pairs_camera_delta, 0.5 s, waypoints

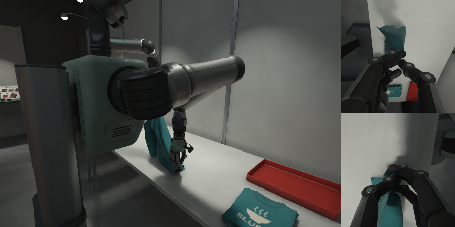R 42 266 847, 0 98 22, -74 15 -65, 0, tips 0 -5 143, 23 -8 141, 0 10 149, -23 -7 141. L -84 -86 1001, 5 96 28, 74 -23 63, 0, tips 0 9 144, 23 6 144, 0 -9 148, -23 2 144. Base. Camera 533, 1 -98 -22

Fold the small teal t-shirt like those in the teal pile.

R: position x=+32 y=-31 z=-26 rotation rx=+0.2 ry=+0.1 rz=-0.6 thumb thumb_x=+0 thumb_y=+17 thumb_z=-10 index index_x=+0 index_y=+0 index_z=+0 middle middle_x=+0 middle_y=-21 middle_z=-9 ring ring_x=+0 ring_y=+0 ring_z=+0 | L: position x=+0 y=+0 z=+0 rotation rx=+0.1 ry=+0.0 rz=+0.0 thumb thumb_x=+0 thumb_y=-11 thumb_z=-6 index index_x=+0 index_y=+1 index_z=+0 middle middle_x=+0 middle_y=+12 middle_z=-5 ring ring_x=+0 ring_y=+0 ring_z=+0
